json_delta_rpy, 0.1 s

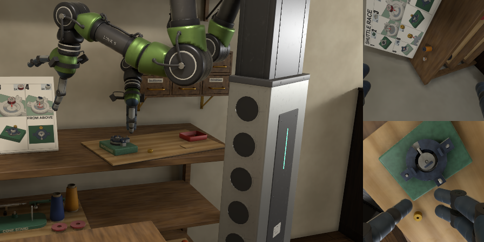R 489 -107 102, 1 -1 -100, 69 -72 1, 27, tips 0 -22 146, 12 22 146, -12 21 147. L 451 301 310, 77 0 -64, -64 0 -77, 126, tips 0 75 145, 12 -74 147, -12 -74 147. Base. Camera -605 1052 512, 58 -78 -23, -80 -60 5

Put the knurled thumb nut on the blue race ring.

{"right": {"position": {"x": -13.0, "y": -7.5, "z": -13.0}, "rotation": {"roll": 0.3, "pitch": -0.1, "yaw": 5.4}, "grip": 0.17, "thumb": {"thumb_x": 0.0, "thumb_y": 0.2, "thumb_z": 1.0}, "middle": {"middle_x": 0.0, "middle_y": -1.2, "middle_z": 1.0}}}
